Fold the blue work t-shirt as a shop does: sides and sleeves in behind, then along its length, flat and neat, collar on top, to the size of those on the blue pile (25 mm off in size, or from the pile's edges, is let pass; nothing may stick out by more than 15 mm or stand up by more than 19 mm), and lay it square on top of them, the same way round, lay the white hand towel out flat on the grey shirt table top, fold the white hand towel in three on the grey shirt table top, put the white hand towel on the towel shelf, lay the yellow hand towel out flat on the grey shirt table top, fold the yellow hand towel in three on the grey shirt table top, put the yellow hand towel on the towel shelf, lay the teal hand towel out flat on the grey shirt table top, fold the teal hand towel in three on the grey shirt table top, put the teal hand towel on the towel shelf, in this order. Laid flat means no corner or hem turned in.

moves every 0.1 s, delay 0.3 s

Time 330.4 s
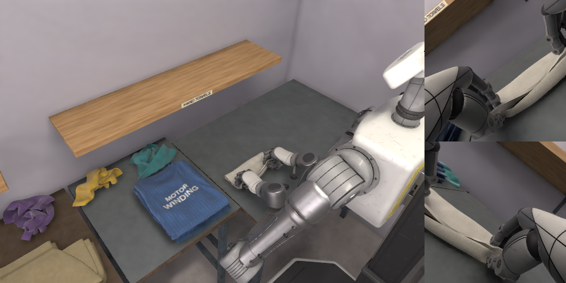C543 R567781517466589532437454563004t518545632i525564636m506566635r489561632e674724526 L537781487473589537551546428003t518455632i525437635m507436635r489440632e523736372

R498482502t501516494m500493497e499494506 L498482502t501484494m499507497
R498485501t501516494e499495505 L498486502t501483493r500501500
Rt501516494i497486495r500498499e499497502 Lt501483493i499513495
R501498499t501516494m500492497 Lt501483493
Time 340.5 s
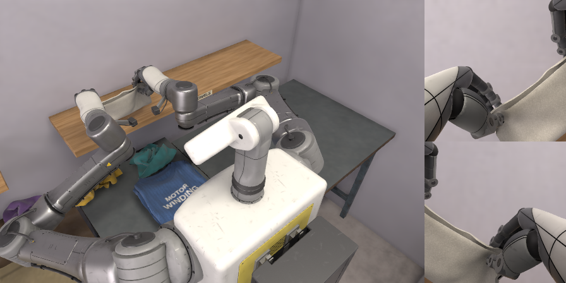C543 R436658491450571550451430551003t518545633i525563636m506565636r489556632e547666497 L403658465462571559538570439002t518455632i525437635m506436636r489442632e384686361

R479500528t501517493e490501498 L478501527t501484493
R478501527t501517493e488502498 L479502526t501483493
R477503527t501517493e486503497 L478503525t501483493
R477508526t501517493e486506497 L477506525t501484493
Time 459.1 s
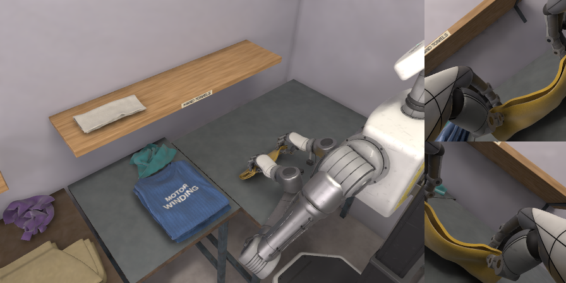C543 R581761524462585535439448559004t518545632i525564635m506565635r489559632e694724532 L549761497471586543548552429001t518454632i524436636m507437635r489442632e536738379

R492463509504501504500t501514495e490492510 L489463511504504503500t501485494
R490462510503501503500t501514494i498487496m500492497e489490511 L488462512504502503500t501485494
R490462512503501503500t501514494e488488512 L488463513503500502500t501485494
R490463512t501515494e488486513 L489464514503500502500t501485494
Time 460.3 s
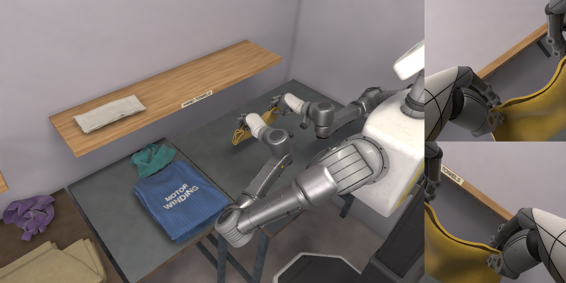C543 R567716540453576545446435554003t518546632i525564636m507565637r489559632e681709547 L535716514466577555539564434001t518453632i524435636m507436635r489442632e518725399

R493462512502500503500t501516493r500499499e491480511 L491464510t501485494
R495462511502500502500t501516494e492479511 L493463510502500501500t501485494
R495462511t501516494e491478511 L495461510502500501500t501485494
R494461510501500501500t501516494e490477511 L496460509t501485494
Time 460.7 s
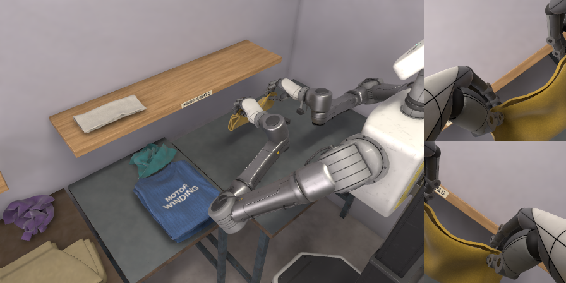C543 R563701546451574547448432552003t518546632i525564636m506565637r489558632e677701552 L531702520465574557538567436001t518453632i525435636m507436636r489443632e514718407

R494459510t501516493e489475510 L495459509501500501500t501485494i498516495
R493459509501500501500t501516493m500490496r500499500e488475509 L494458508t501485494
R492460507502500501500t501516493e487476508 L493460508501499501500t501485493i498516494
R493462506t501516493e487477507 L493461507t501484493m500508497r500501500
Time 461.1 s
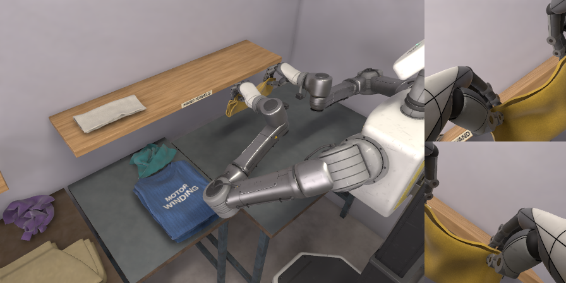C543 R560685551450573547449431552003t518546632i525564636m506565637r489557631e673691557 L528686524464573559537569437001t518453632i525435636m507436636r489443632e509710417

R495463505t501516493e490478506 L493462505502500501500t501484493i498516494
R496468504501500501500t501516493e492481505 L495466503t501484493
R496472504t501516493 L497471502t501484493
R497479503t501516493 L498478502t501484493
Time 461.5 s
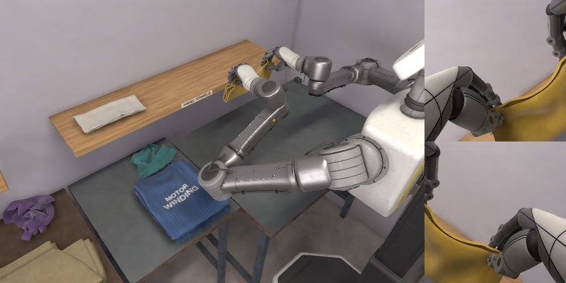C543 R557670554450572548449430551003t518546632i525564636m507565637r489557631e668681560 L525670528463572559537570438001t518453632i525436636m507437636r489444632e506700425

R498482502t501516493m499490495 L498481502t501484493
R499487500t501516493 L499488501t501484493
R499491500t501517493 L500492500t501484493
R500495499t501517493 L500496499t501484493
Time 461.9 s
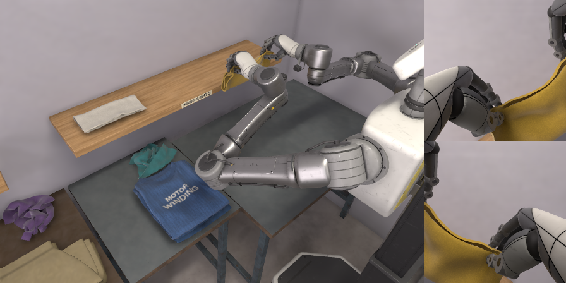C543 R556661556449571549450430550003t518546632i525564636m507565637r489557631e666675561 L524660529463571560537570439001t518453632i525436636m507437636r489444632e504694429

Rt501517493 Lt501484493
Rt501517493 Lt501484493
R501499499t501517493 Lt501484493
Rt501517493 Lt501484493
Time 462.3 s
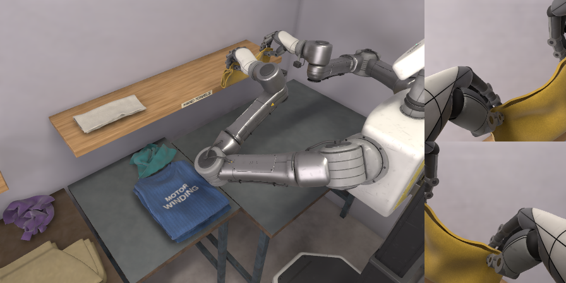C543 R555658556449571549450429550003t518546632i525564636m506565637r489557631e665674561 L523658529463571560537570439001t518453632i525436636m507437636r489444632e504693430

Rt501517493 Lt501484493
Rt501517493 Lt501484493
Rt501517493 L501498498t501484493
R501498498t501517493 Lt501484493
Rt501517493 Lt501484493
Rt501517493 Lt501484493
R501499499t501517493 Lt501484493
Rt501517493 Lt501484493
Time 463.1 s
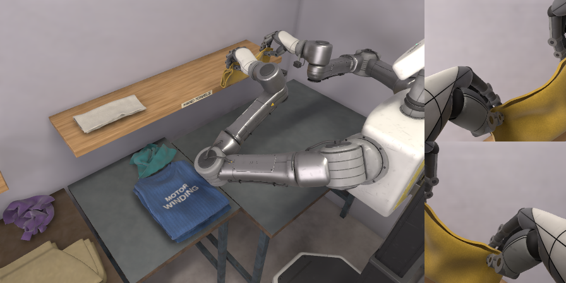C543 R555658556449571549450429550003t518546632i525564636m506565637r489557631e665674561 L523658529463571560537570439001t518453632i525436636m507437636r489444632e504693430

Rt501517493 Lt501484493
Rt501517493 Lt501484493 B500507500
Rt501517493 Lt501484493 B500519500
Rt501517493 Lt501484493 B500533500
Rt501517493 Lt501484493 B500545500
Rt501517493 Lt501484493 B500555500
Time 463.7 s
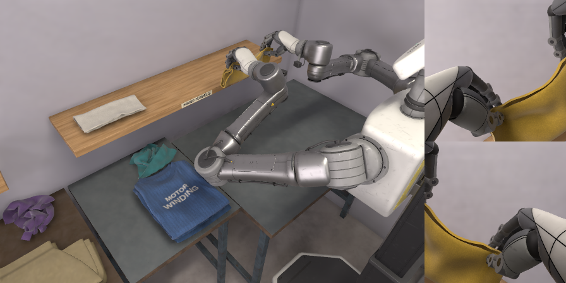C543 R555658556449571549450429551003t518546632i525564636m506565637r489557631e663674559 L522658528463571560536570439001t518453632i525436636m507437636r489444632e501693428

Rt501517493 Lt501484493 B500562500
Rt501517493 Lt501484493 B500566500
Rt501517493 Lt501484493 B500566499
Rt501517493 Lt501484493 B500563499
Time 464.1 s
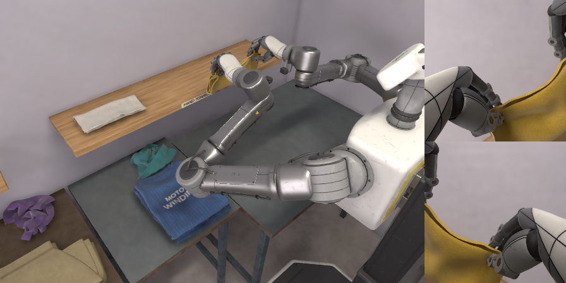C543 R536658541449571549450429550003t518546632i525564636m506565637r489557631e645674546 L504658514463571560537570439001t518453632i525436636m507437636r489444632e485693414

Rt501517493 Lt501484493 B500557500
Rt501517493 Lt501484493 B500548500
Rt501517493 Lt501484493 B500536500
Rt501517493 Lt501484493 B500522500
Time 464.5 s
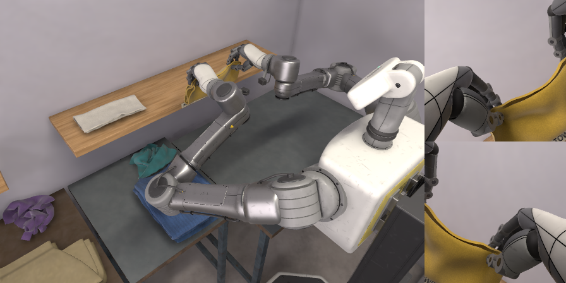C543 R516658525449571549450429550003t518546632i525564636m506565637r489557631e626674530 L484658497463571560537570439001t518453632i525436636m507437636r489444632e465693398

Rt501517493 Lt501484493
Rt501517493 Lt501484493
Rt501517493 Lt501484493
Rt501517493 Lt501484493
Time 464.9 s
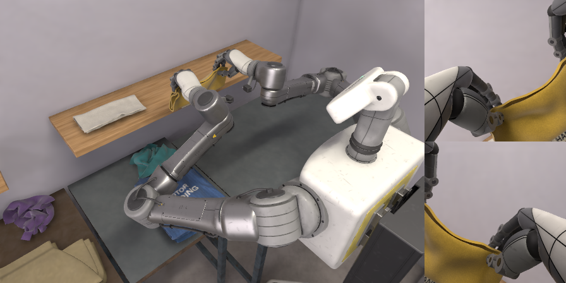C543 R508658518449571549450429550003t518546632i525564636m506565637r489557631e619674523 L475658491464571560537570439001t518453632i525436636m507437636r489444632e457692392

Rt501517493 Lt501484493
Rt501517493 Lt501484493
R500499498t501517493 Lt501484493
Rt501517493 Lt501484493
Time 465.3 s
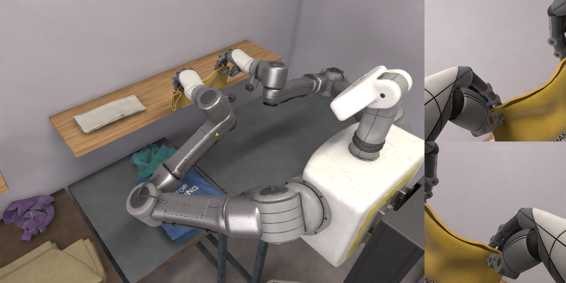C543 R509658519449571549450429550003t518546632i525564636m506565637r489557631e618674523 L477658492463571560536570439001t518453632i525436636m507437636r489444632e457693392

Rt501517493 Lt501484493
Rt501517493 Lt501484493
Rt501517493 Lt501484493
Rt501517493 Lt501484493
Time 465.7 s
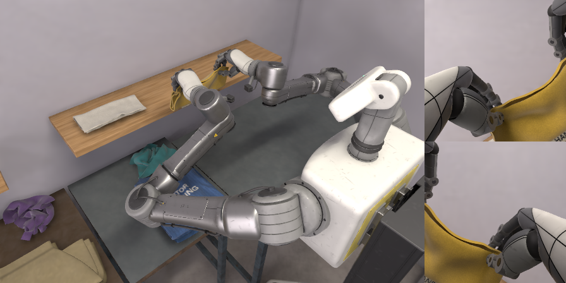C543 R509658519449571549450429550003t518546632i525564636m506565637r489557631e618674523 L477658492463571560536570439001t518453632i525436636m507437636r489444632e457693392

R500499499t501517493 L499499499t501484493
R499499500t501517493 L498498500t501484493
R497498502t501517493 L496498501t501484493
R495498503t501517493 L494498503t501484493
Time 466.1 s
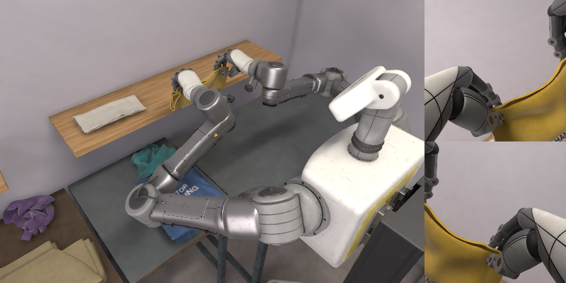C543 R509658519449571549450429550003t518546632i525564636m506565637r489557631e618674523 L476658492463571560536570439001t518453632i525436636m507437636r489444632e457693392

R492498506t501517493 L492498505t501484493
R490498508t501517493 L490499507t501484493
R489498511t501517493 L488499509t501484493
R488499512t501517493 L486499511t501484493
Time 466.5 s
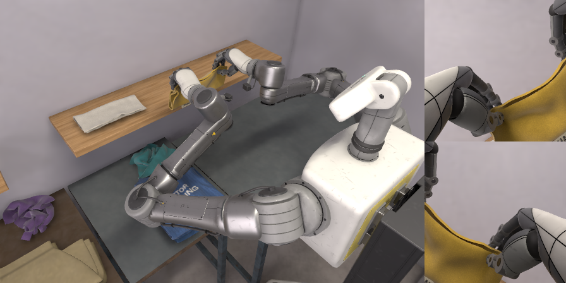C543 R506658521449571549450430550003t518546632i525564636m506565637r489557631e617674523 L474658493463571560536570439001t518453632i525436636m507437636r489444632e456692392

R487500514t501517493 L485499514t501484493
R485501516t501517493e494498500 L485500516t501484493
R484501518t501517493e494497500 L484499518t501484493e499495504
R484500519t501517493 L483498518t501484493e499493504
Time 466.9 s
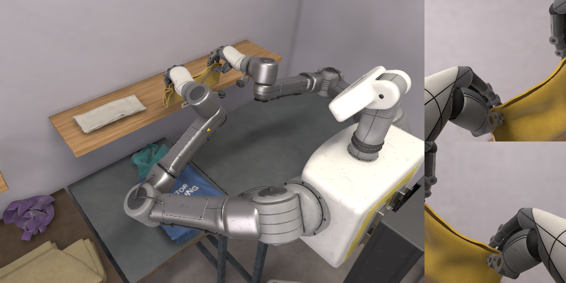C543 R501658526449571549450430550003t518546632i525564636m506565637r489557631e615674523 L468658498463571560537570439001t518453632i525436636m507437636r489444632e456691392

R484499519t501517493 L482498517t501484493
R483499519t501517493 L483499517t501484493
R483499519t501517493 L483499518t501484493
R483499519t501517493 L483499518t501484493
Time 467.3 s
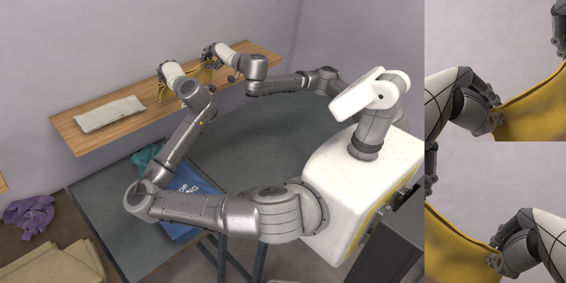C543 R494659534450571549450430551003t518546632i525564636m506565637r489557631e612672523 L461658506463571560537570439001t518453632i525436636m507437636r489444632e456689394

R484500519t501517493 L484500519t501484493
R485499520t501517493e489497498 L485501520t501484493
R484499520t501517493e488496498 L486501520t501484493
R483499519t501517493e486497497 L486501519t501484493e504494511
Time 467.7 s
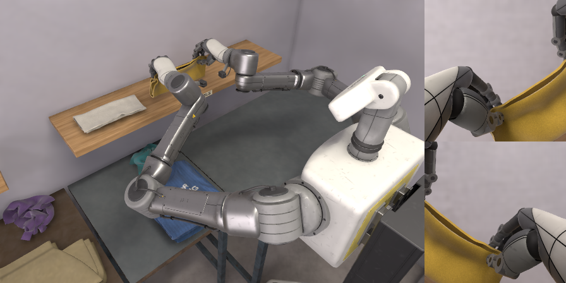C543 R486659543450571549450430551003t518546632i525564636m506565637r489557631e607672522 L453658514463571560537570439001t518453632i525436636m507437636r489444632e457687397

R483500519t501517493 L486501519t501484493e504493511
R484499518t501517493 L486500518t501484493
R484501520t501517493 L485502520t501484493
R483503522t501517493 L483502522t501484493
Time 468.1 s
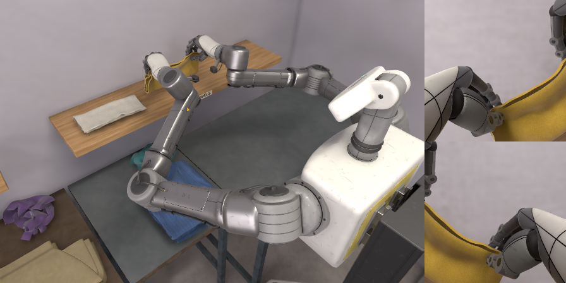C543 R479659551449571549450430551003t518546632i525564636m506565637r489557631e602670521 L447659523463571560537570439001t518453632i525436636m507437636r489444632e458685401

R482505523t501517493 L482503524t501484493
R482506523t501517493 L482506524t501484493
R484509519t501517493 L484509521t501484493
R487511515t501517493 L488511517t501484493
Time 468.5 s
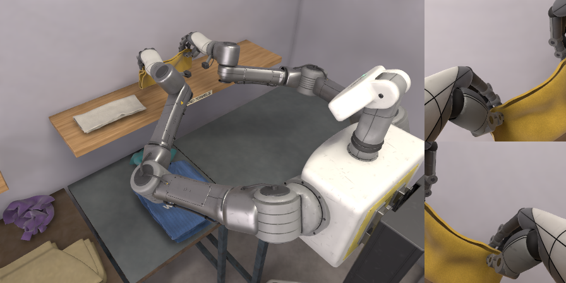C543 R472661561449571549450430551003t518546632i525564636m506565637r489557631e596669519 L439660533464572560537570439001t518453632i525436636m507437636r489444632e461682407

R493513508t501517493e490504495 L493514509t501484493
R499515501500500500500t501517493e496506497 L499517500500500500500t501484493e503507501
R505518495499500499500t501517493 L503520493499500499500t501484493e500510495
R506520490498500499500t501517493 L506521490498500499500t501484493e500511493
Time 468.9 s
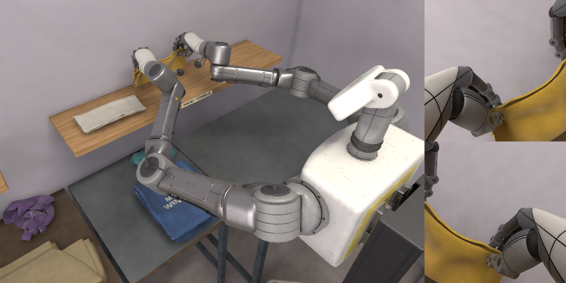C543 R466666568449571549450430550003t518546632i525564636m506565637r489557631e590670516 L433665540464571560537570439001t518453632i525436636m507437636r489444632e464682412

R509521487498500498500t501517493 L509522488497500498500t501484493
R510520486497500497500t501517493 L511520487496500498500t501484493
R512519485497500496500t501517493 L513518485496500498500t501484493
R514518484497500496500t501517493 L514517484496500497500t501484493
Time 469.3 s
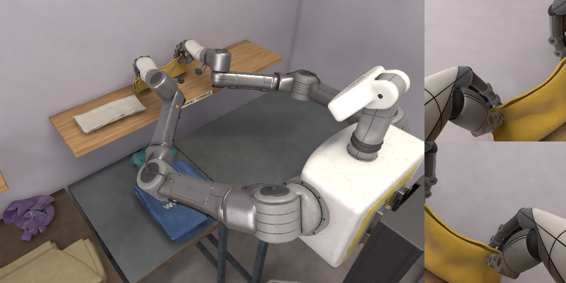C543 R468674565451573547449432552003t518546632i525564636m506565637r489557631e593675517 L435674537465574558538568437001t518453632i525436636m507437636r489444632e463687408

R515517483496500496500t501517493 L514516483495500497500t501484493
R514515483495500496500t501517493 L513515482495500497500t501484493
R513512484496500495500t501517493 L513512483495500497500t501484493
R512508486496499495500t501517493e507496503 L512510485494500497500t501484493
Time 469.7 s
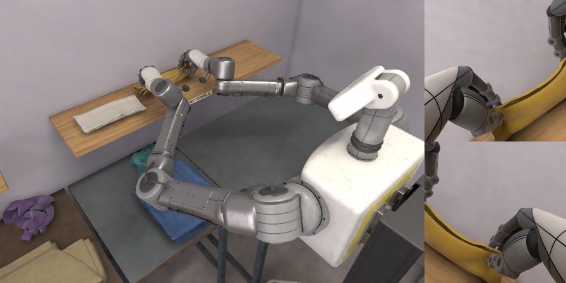C543 R473682558454578544445437555003t518546632i525564636m506565637r489557631e598679517 L441682531467578553540563433001t518453632i525436636m507437636r489444632e462691403

R512506487496500496500t501517493e506495504 L511507488494500497500t501484493
R512506488496500496500t501517493 L510505489495500497500t501483493m499508497
R509506489497500496500t501517493 L509504490497500498500t501483493e497498497
R507503491498500497500t501517493 L507502491497500498500t501483493e498496497
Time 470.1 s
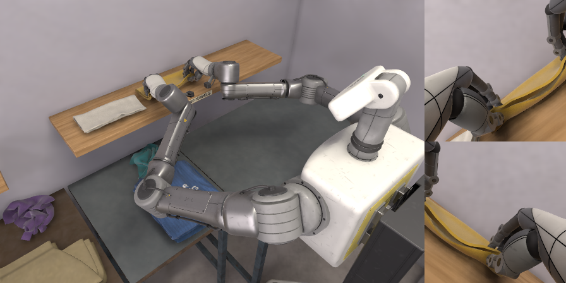C543 R478687552459582539442443558003t518545633i525564636m506564636r489557631e602679519 L445687525471583548543556429001t518454632i525436636m507437636r489444632e461693400

R504502493t501517493 L504502493t501483492
R503502496499500499500t501517493 L503501496498500499500t501483492
Rt501518493 Lt501482492
Rt501518493 L501500499t501482493
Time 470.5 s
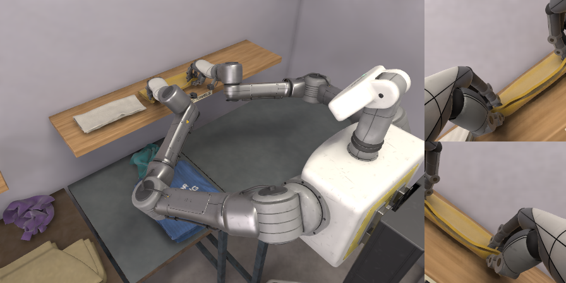C543 R481689549462585536440447560003t518545633i525563636m506564636r489557631e604678519 L448689521473585544544552427001t518454633i525437636m506438636r489444632e460693398

Rt501518493 Lt501482493
Rt501518493 Lt501482492
Rt501518493i498486495 Lt501482492
R501499499497500498500t501514494i498488495m500492496r500501500 L501499499498500498500t501486494i498513495m500506497r500499500
R501497499495500495500t500505498i499493498m500494498r500503500 L501498499496500497500t500495498i499508497m500504498r500497500
R501496498493500492500t499493501i499501500m500500499r500508500 L502498498494500496500t499507501i500500499m500498499r500492500
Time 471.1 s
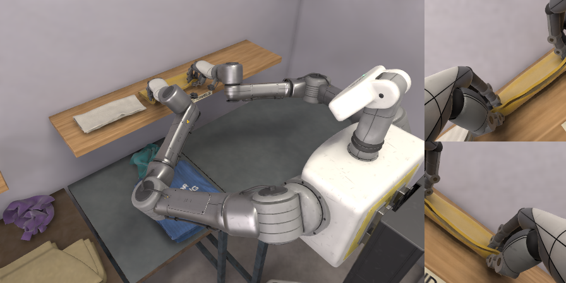C543 R481690549463586536439448560003t518545633i525563636m506564636r489557631e604678519 L448689521473586543544551426001t518454633i525437636m506438636r489444632e460693398

R502497497492500491500i499500500m500498499r500504500 L503498497493500496500t499507502m500501500r500495500
R503497497492500492500t499492501i500502500m500501499r500506500 L503498496493500495500t499508501i500498499m500498500r500494500
R504497497493500493500t499496500i500500499m500499499r500501500 L503497496492500495500i501500500m500499500r500498500
R504497497495500495500t499494500i500503499m500503499r500504500 L503498496492500495500t499508500i500497500m500495499r500496500
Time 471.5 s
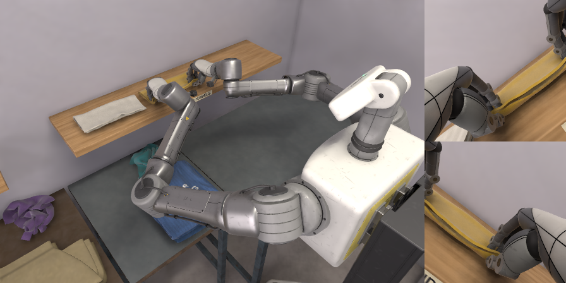C543 R482689548469591529436458564008t517540634i525564636m506565636r489563631e601673520 L449689520477589538546545423007t517459634i525436636m506436635r489438632e460689400

R504498496496500495500t500499500i500502499m501501499r500501500 L503499496493500496500i500498500m500498499r500499500
R504498496496500496500t500498500i500506500m501505500r500504500 L503499496495500497500t499507500i500495500m500495500r500496500
R504497496497500497500 L502499496496500498500t499506501i500496500
R504498496498500497500t499496500i500507500m500507500r500506500 L502499496496500498500t499509500i500493499m500493500r500494500
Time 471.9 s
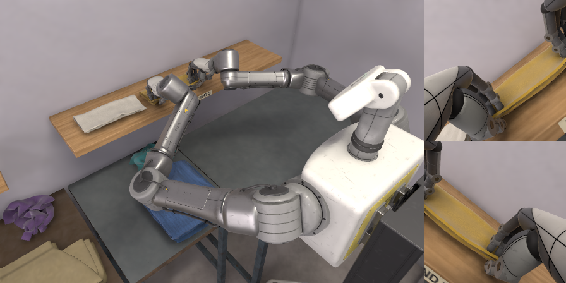C543 R483689547478595521433469567017t516533634i525566635m506567635r489566631e600669520 L450689519483594528549533419017t516466634i525433635m506433635r489434632e459685402

R503498497498500498500t500498500i500503500m500504500r500502500 L503498496497500498500i500496500r500497500
R503497497t499496500i500503500m499503500r500504500 L502496496498500499500t498510500i499494500m500493500r500495500
R502494498499500499500t499494500i500504500m499504500r500506500 L502494497t498511500i500495500m500493500r500493500
R502490497t498491500i500507500m500507500r500510500 L502490497i500494500m500493500r500490500
